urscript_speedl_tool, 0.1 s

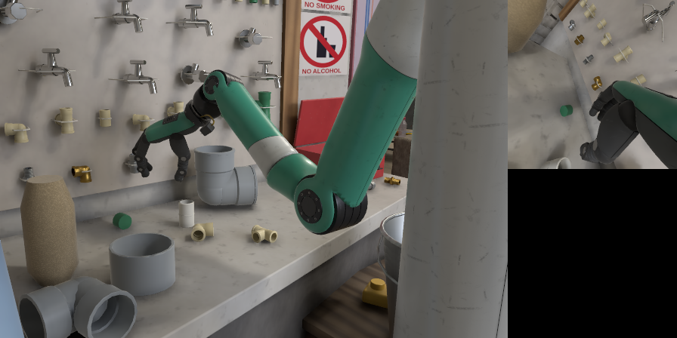R -219 285 1115, -12 93 34, -98 -16 9, 60, tips 21 18 153, 30 98 155, 6 98 154. Camera 428, 0 24 97, 100 -1 0

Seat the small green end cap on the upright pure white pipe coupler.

speedl(in_tool([0.030, 0.053, 0.027, -0.24, -0.22, -0.64]), a=5)
rq_move(126)
set_thumb([0.000, 0.000, 0.000])
set_index([0.000, 0.000, 0.000])
set_middle([0.000, 0.000, 0.000])
